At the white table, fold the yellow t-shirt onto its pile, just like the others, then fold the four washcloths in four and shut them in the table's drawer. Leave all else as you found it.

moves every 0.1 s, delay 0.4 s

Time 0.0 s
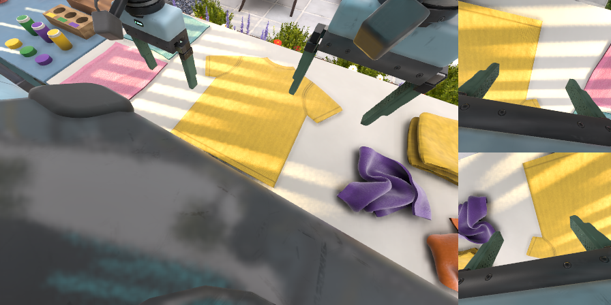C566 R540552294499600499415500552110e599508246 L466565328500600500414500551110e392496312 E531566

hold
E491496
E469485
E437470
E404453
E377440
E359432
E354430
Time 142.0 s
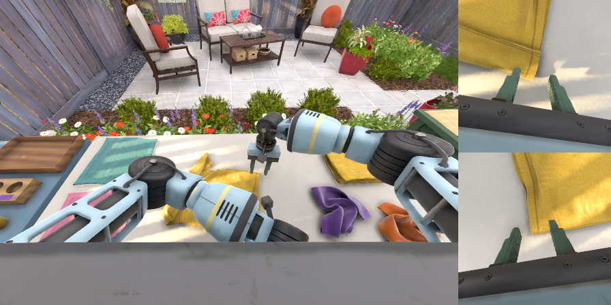C551 R529640332494597476401497510046e589566297 L524639278499596527599504490045e454582293 E500552

R500506500 L500506500
R501504500 L501504500
R500503500
L500501500
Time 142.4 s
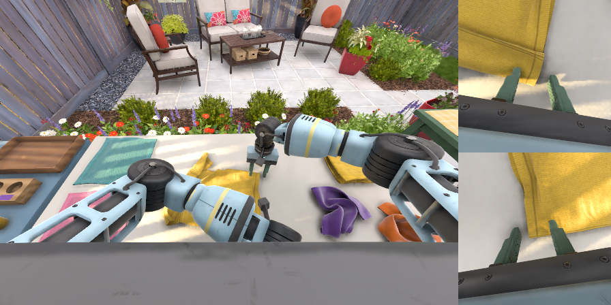C551 R529644332494597476401497510046e587568297 L523644278499596527599504490045e453584292 E500552

hold
L500501500
hold
R500502500500500500495 L500501500500499500496
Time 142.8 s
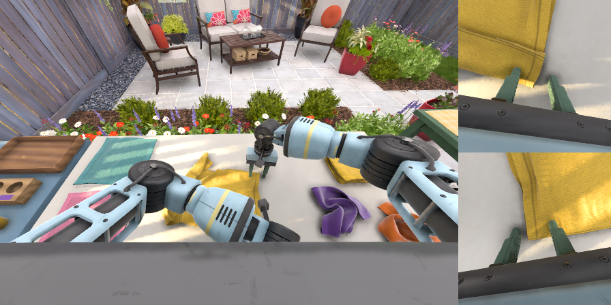C551 R529646332494597476401497510046e587569297 L524645279499596528599504490045e453584292 E500552

R499502500 L498501500
R497502500 L497501500
R496502500500500500495 L496501501500500499495
R495502500 L495501501
R496502500500500500496 L496501501500500500496
R497502500 L497501501
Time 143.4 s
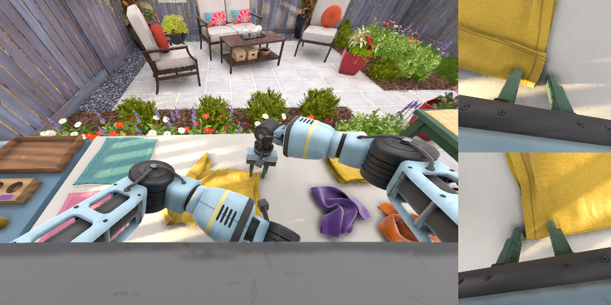C551 R529646332494597476401497510042e587569297 L523645278499596528599504491041e453584292 E500552

R498502500499500500496 L497501501500500500496
R497502500 L497501501
R497502499500500499496 L497502501500500500496
R497502499 L496501501
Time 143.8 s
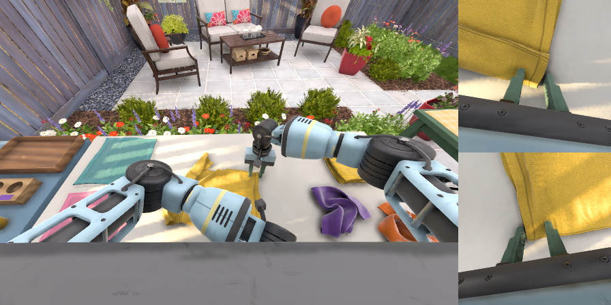C551 R527646333494597477401496510032e586569298 L522645278499596528599504491032e452584292 E500552

R497502500500500500496 L496501501500500500496
R497502500 L497502501
R496502500500500500496 L496501501500500500496
R495502500 L494501501
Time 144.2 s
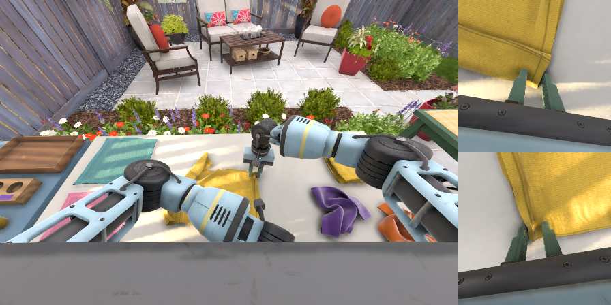C551 R526646333494597476401496510024e584569298 L521645279499596528599504490024e450584292 E500552

R497502500499500500497 L496502501500500500497
hold
L499501501
R500502499500499500497 L499501501500500500496
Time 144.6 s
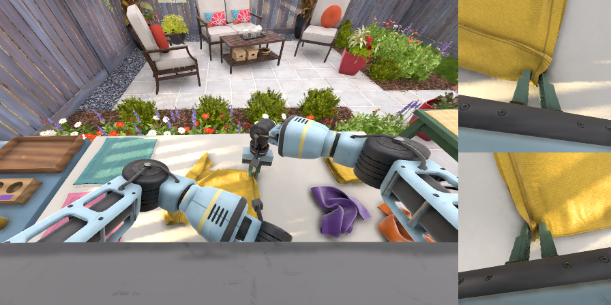C551 R524646333494597477401496510015e583569298 L519645279499596528599504490016e449584293 E500552

R500502499500499499497
R500502499500500499497 L500502501500500500497
hold
L500501501500500500497
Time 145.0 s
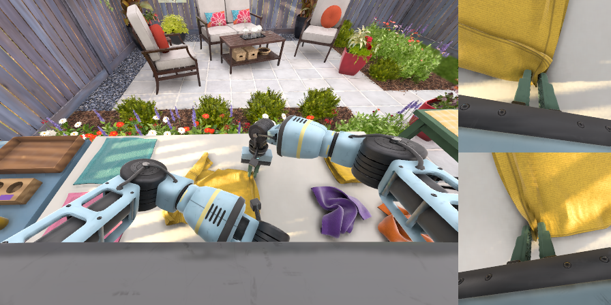C551 R524645333494597476401496510010e583569298 L518645279499596528599504490009e448584293 E500552

R501502500500500500497
hold
hold
R500502499500500500505
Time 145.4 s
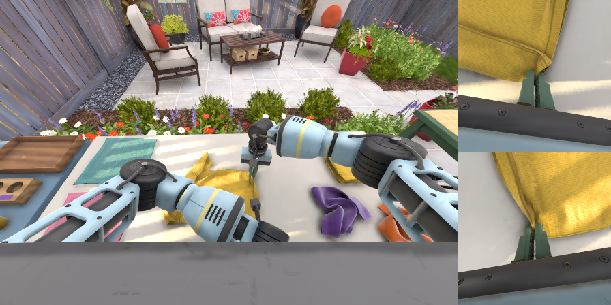C551 R524645333494597476401496510005e583569298 L518645279499596528599504490004e448584293 E500552

L500502500500499500505
R501502500499500500505
L500501501500500500505
hold
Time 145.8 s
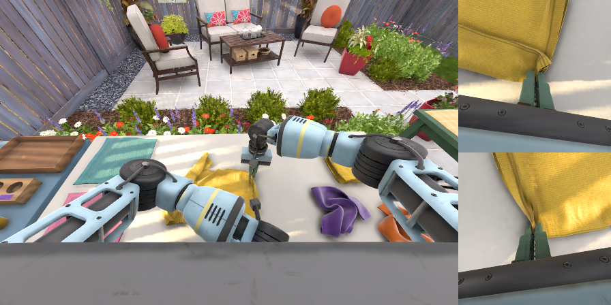C551 R524645333494597477401496510004e583569298 L518645279499596528599504490004e448584293 E500552

hold
R498498500500500499500 L498497501500500499500
R496493500500500498500 L496492502
R493486501500500497500 L493486502500500498500e490491506
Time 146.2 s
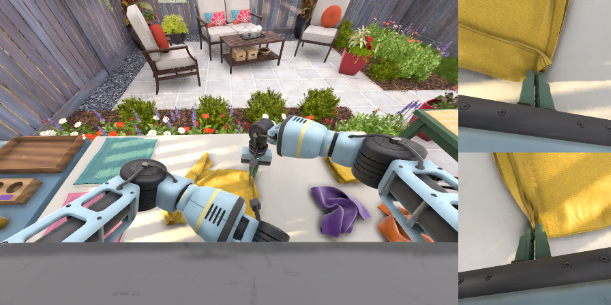C551 R524645333494597476401496510005e583569298 L518645279499596528599504490004e448584293 E500552

R491481502500500497500 L490482502500500498500e487489507
R489479502 L488480502e487490507
R487479502 L488480502e488490507
R487479502 L488480502
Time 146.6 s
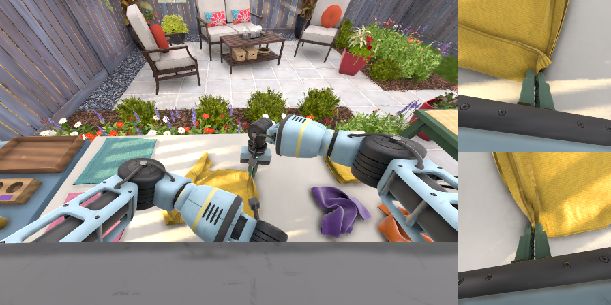C552 R523643333496597476401498510005e581567299 L517642279501596528599502490004e446582294 E500552

R487479501 L487479502500500500500
R487479501 L486479502
R487479501 L486480502
R486479501 L486480501e489481508
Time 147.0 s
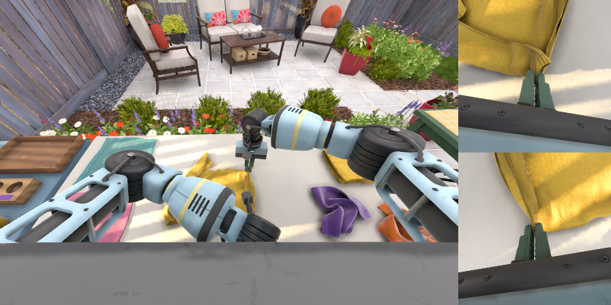C551 R518634334497597476400500510005e578563301 L512634280502596528600500490004e441578297 E500552

R485480501 L485480501e490473510
R488483501 L488483501e491479507
R491488500 L491488500e493489503
R496494500 L495494500
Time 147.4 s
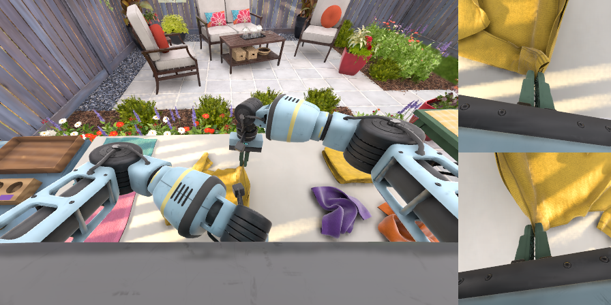C551 R512625335497597476400500510005e574558303 L506624281503596527599500490004e435572299 E500552

hold
hold
hold
hold
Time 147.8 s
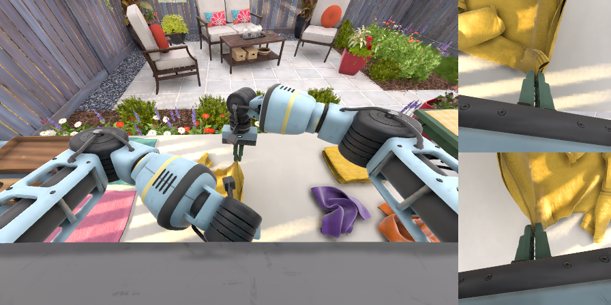C551 R507618335497597476400500510005e571556304 L502618281503596528600500490004e432566301 E500552

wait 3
R498492501500502501500 L494492501500501501500e497486504
R495483502501504502500e502489501 L487483502501504502500e492471506
R493473504501506503500 L480473504501506504500e485466505
R493467504501507505500 L475467506501507505500e480465503
R493465505501508505500 L473466507501508505500e478455501
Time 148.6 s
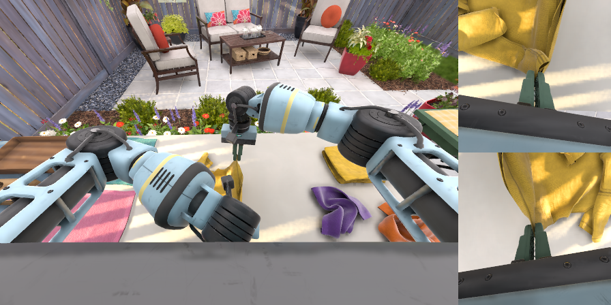C551 R507618335497597476401500510005e571555304 L501617281502596527599500490004e432564302 E500551

R494465505502509505500 L474465509502509506500e476455499
R495465505502509505500 L475465510502509506500e475464495
R496466505501508505500 L477467510502508506500
R496467506501508505500 L479468512502508505500
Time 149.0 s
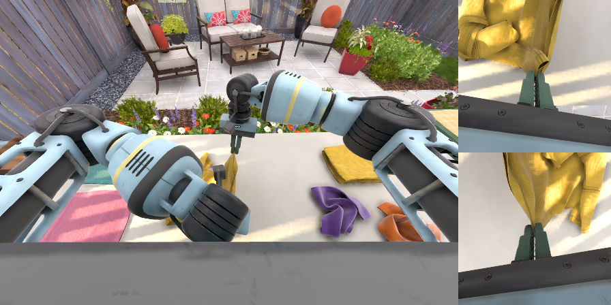C551 R504606337489597478402494519005e573549304 L492605283500596529598506481004e423547303 E500551

R497468506502508505500 L481468513501508505500
R497469506502509506500 L483469514501508506500
R498470506501509506500 L486470514502509506500e483472488
R499471506501508505500 L490471514502509505500e485467486
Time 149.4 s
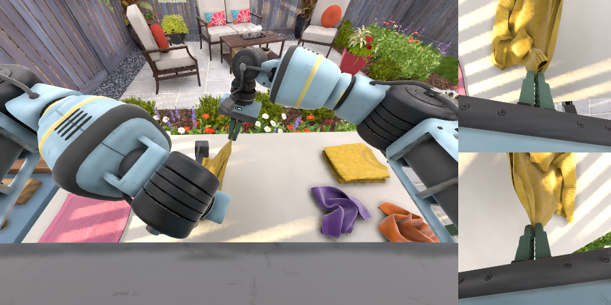C551 R502590339480596483406486532005e576542304 L482589287496595532594514468004e412533300 E500552

R499471506502508505500 L492472515502508505500e489472487
R499472506504510506500 L494472516504509506500e494483492
R502474507506512506500 L496473518507511506500e496485493
R506472508507512506500 L498473520508512507500e494476489
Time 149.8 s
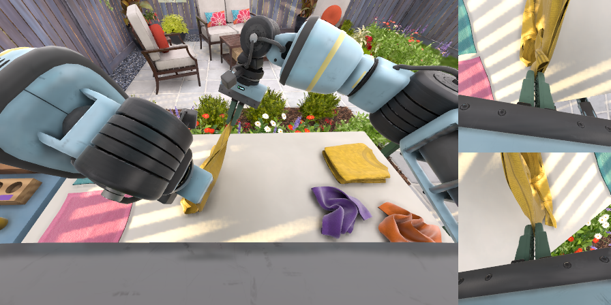C552 R501577341470595488413478543005e578537303 L475576293493594535587522457004e404522295 E500552

R508472507507512507500 L498472521508512507500e496475487
R511472507508512507500 L498472522508513506500e494484489
R514473507508513506500 L498472524507513506500e494491492
R515471507507512506500 L499472526508512506500e494492493
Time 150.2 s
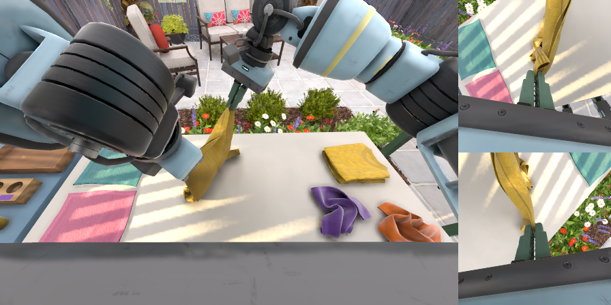C552 R501565345461592500423467554005e584533301 L472564300491590542578533446004e402513291 E500552

R516476508507512506500 L499475527508512506500e495495494
R518476508507512507500 L499476528508512506500e495497495
R519475508508512507500 L500476529508512506500e496497496
R519479508507512506500 L500478529507513507500e496499497
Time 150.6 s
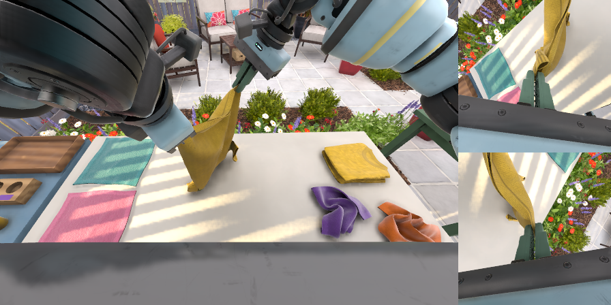C551 R506552348455587519438454563005e593529298 L471552310492584553563546437004e399508287 E500551

R518480509507512506500 L500480530507513507500e495500497
R517481510507513506500 L501482531508512506500
R516483510508512506500 L501483531508512506500
R515486511508511505500 L502486531508512505500
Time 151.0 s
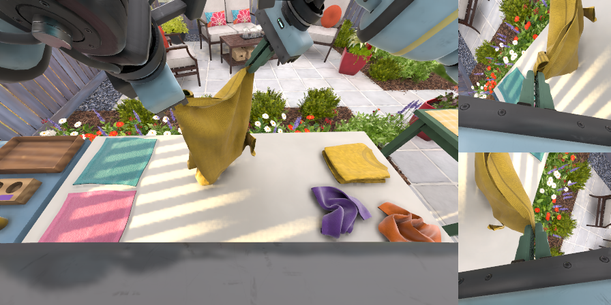C551 R514542351451579537455441567005e602527293 L471541323495577564546558433004e397506285 E500551

R514487513508510504500 L503488532509511503500e495511503
R512488516509510503500 L504489533509509502500
R512489518509509502500 L505489535509509502500
R512489520509509502500e503497497 L508489537509509502500
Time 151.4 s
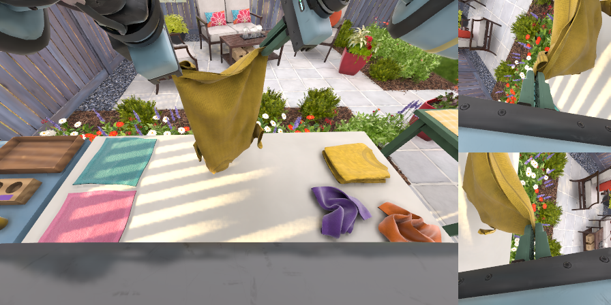C551 R522534355453570554473431567005e608526289 L471533336501569572527569433004e395507285 E500552

R512489522509509502500 L510490538509509501500
R512490524509509501500 L511490538509509501500
R512492525509509501500 L511492540509509501500
R511493526509509502500 L512493541509509501500
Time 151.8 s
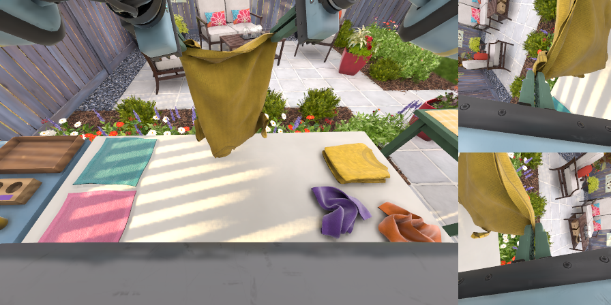C551 R527529362459560569485422560004e610525288 L473528351510559580515578440004e396511287 E500552

R511494526509508502500 L513495541509509501500
R509496522507507501500 L511496533507507501500
R506497516505505501500 L508498524505505501500
R503498507 L504499512503503500500
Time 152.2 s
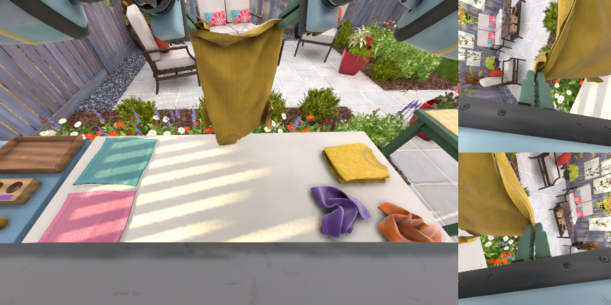C551 R533525373469549581494414550004e609525289 L477524369519549585506586449004e400515291 E500552

R501500501501501500500
hold
hold
L500500500
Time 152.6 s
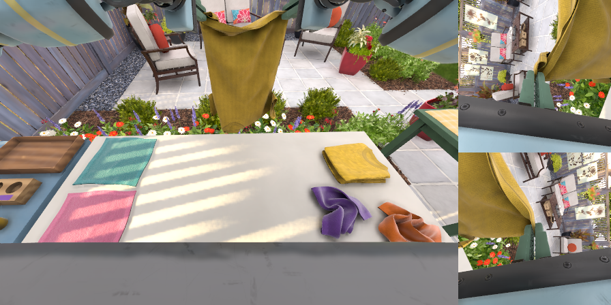C552 R536523382475541588500410543004e607527290 L481523382527542587500590457004e404518294 E500552

hold
hold
hold
hold
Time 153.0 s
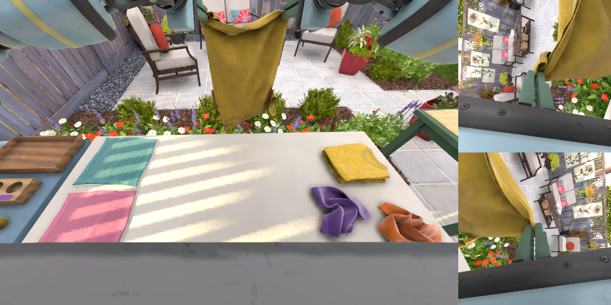C551 R536523382476541588500409542004e607527290 L481523382527541587500591458004e404518294 E500552

hold
hold
hold
R501505509 L500505508e503499501
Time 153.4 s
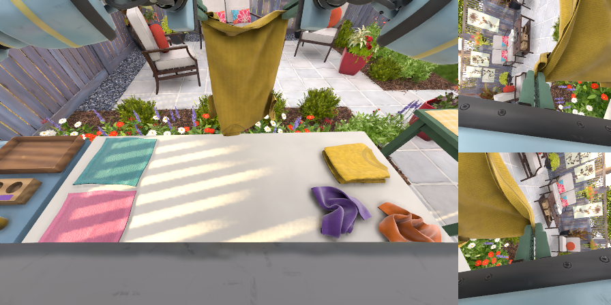C551 R536523382476541588500409542004e607527290 L481523382527541587500591457004e404518294 E500552

R502512518 L499512518
R502520525 L498520525
R502524526 L498525525
R501526516498500500500 L498526516499500500500
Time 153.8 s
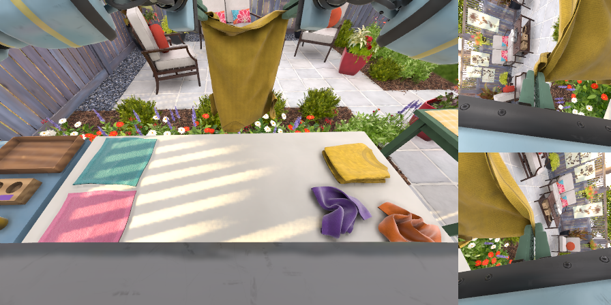C551 R536523382476541588500409542004e607527290 L481523382527541587500591458004e404518294 E500552

R501525503496500500500 L499525503496500500500
R501525490494500500500e506505497 L500525489494500500500
R501526481493500500500e511504494 L500526480492500500500
R501527473492500500500 L499526473491500500500
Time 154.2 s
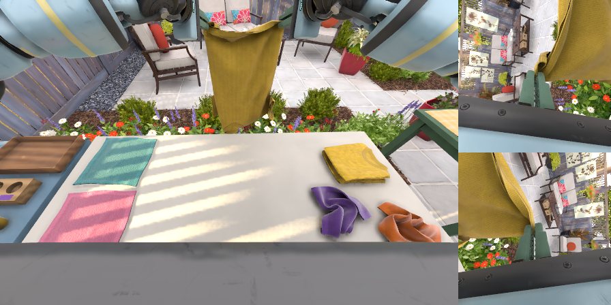C552 R537533392476542588500410543004e603532293 L480532392527541587500590457004e407524297 E500552

R500528467491500500500 L499527467491500500500
R500525464491500500500 L499525464492500500500
R500525463491500500500 L500526463491500500500e487502494
R500526465491500500500 L500527464491500500500e488502494
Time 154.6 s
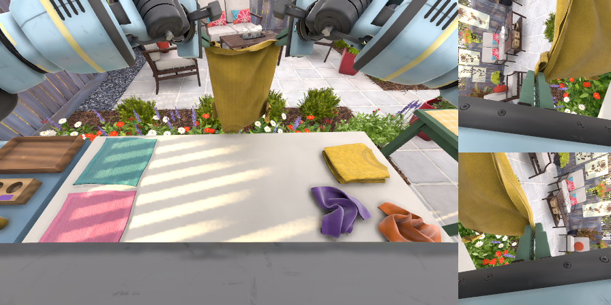C551 R537544387476549583500414551004e608534291 L480543387527550582500586448004e403527296 E500552

R500527466490500500500 L500527466491500501500e490503495
R500528469490500500500 L500527469491500501500
R500528471491500500500 L499527471490500500500
R500528472491500500500 L499528471490500500500
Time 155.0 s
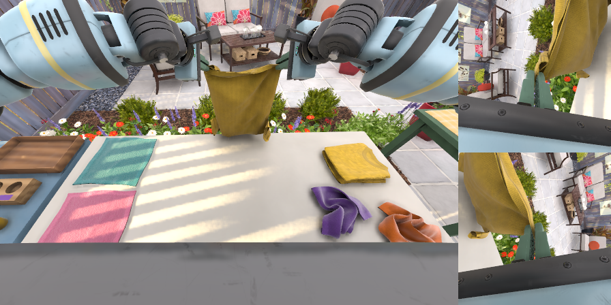C551 R537555371476560576500421562004e614537287 L480554371527559576500579438004e397528293 E500552

R500527472491500500500 L500527472491500500500
R500528472490500500500 L500527472491500500500
R500528473491500500500 L500528472491500500500
R500527473491500500500e506505495 L500527472491500500500e496506498
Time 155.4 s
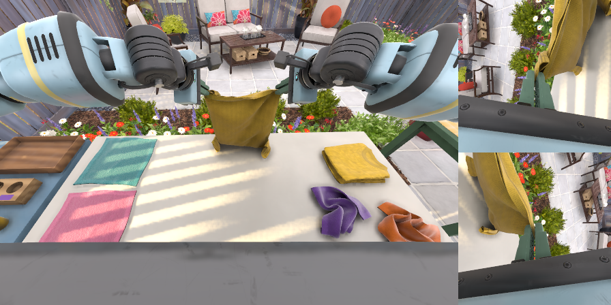C551 R537567358476570568500430572004e618540284 L480567358527569567500569428004e394532292 E500552

R500528472491500500500e505505495 L500528472490500500500
R500527473491500500500e505507495 L500527473491500500500
R500528472490500500500e504508496 L499528472491500500500
R500528472490500500500 L499527472491501500500
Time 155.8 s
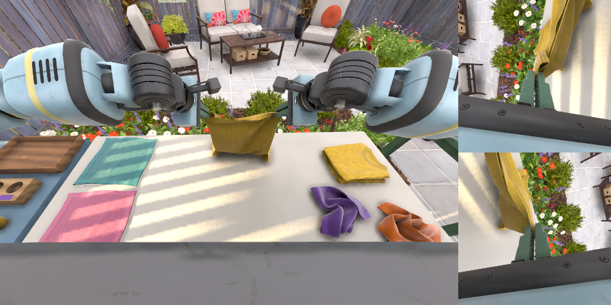C551 R537579345476578557500441581004e620544282 L480579345527578557500559419004e392536291 E500552

R500528472491499500500 L500527472491501500500
R500527472491500500500 L500526472491500500500
R500527472491500500500 L500527472490500500500
R500527472491500500500 L500527472491500500500
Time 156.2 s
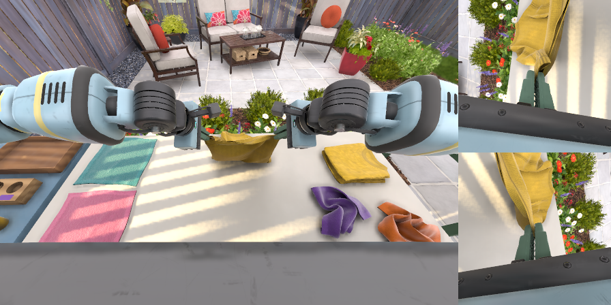C551 R537591333476585546500453588004e622547280 L480591333527585546501548412004e390540291 E500552

R500526472492500500500 L500526472492500500500e500511499
R500527472492500500500 L500526471492500500500e500511499
R500527473493500500500 L500527472493500500500
R500527473493500500500 L500527472494500500500
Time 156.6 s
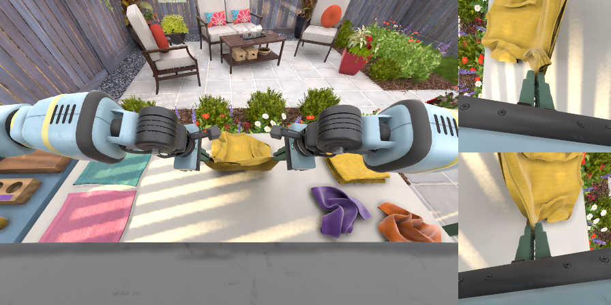C551 R537603321476591534500465594004e624552278 L480602321528590534500535406004e390546290 E500552

R500527473494500500500 L500526472494500500500
R500526472494500500500e502510495 L500526472493500500500
R500525472494500500500e501509496 L500526472493500500500
R500524471494499500500 L500524471494500500500
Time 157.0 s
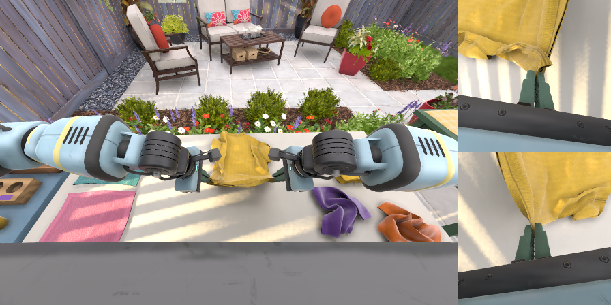C551 R537615309476594524500475597004e624557275 L480615308528593524500525403004e390552290 E500552

R500524470493500500500 L499523470494500500500
R500522470494500500500 L500521470495500500500e502515497
R500522469495500500500 L500521469495500500500e503515497
R500521468496500500500 L500520468495500500500e503517496
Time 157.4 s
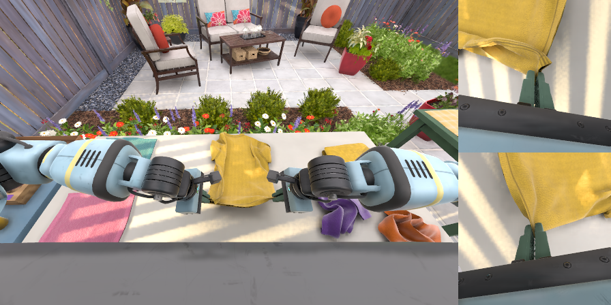C551 R537626296476596515500484599004e625562273 L480626296527595515500515401004e390560288 E500552

R500518468496500500500 L500518468496500500500
R500514474497500500500 L500514473497500500500
R500510481498500500500 L500509481498500500500
R500505490 L500505491
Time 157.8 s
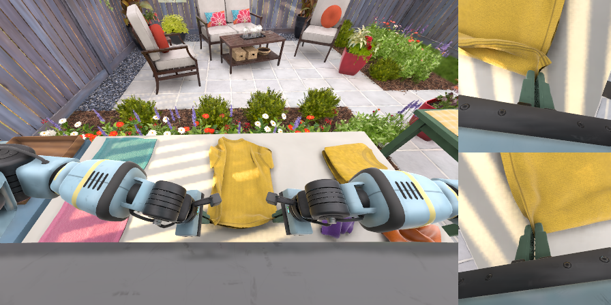C551 R537636283476597507500493600004e625569270 L480635283527596507500507400004e391568287 E500552

L500502497
R500500500
hold
hold
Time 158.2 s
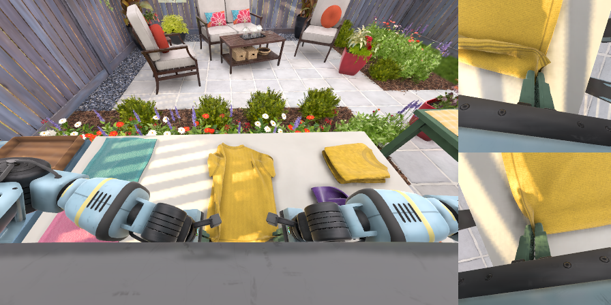C551 R537642272476597503500496600004e626572267 L480641272527596504500504400004e392573285 E500552

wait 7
R500502497499500500500 L500502497499500500500
R500504494498500500500 L500504494498500500500
R500505491497500500500 L500505491497500500500
R500504490497500500510 L500504490497500500510
R500503492497500500508 L500502492497500500508
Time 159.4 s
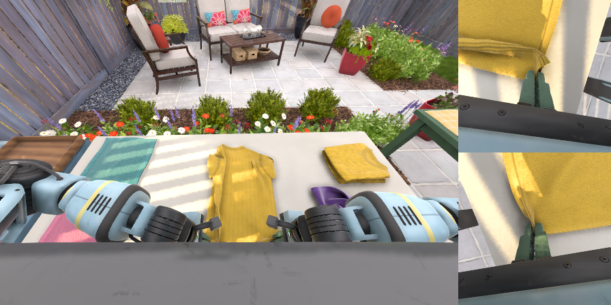C551 R537642272476597503500497600004e626573267 L480641272527596503500503400004e392573285 E500552

R500501495497500500512 L500501495497500500514
R500500496496500500500 L500500496496500500500
R500500496496500500513 L500500496496500500518
R500500495497500500500 L500500495497500500500
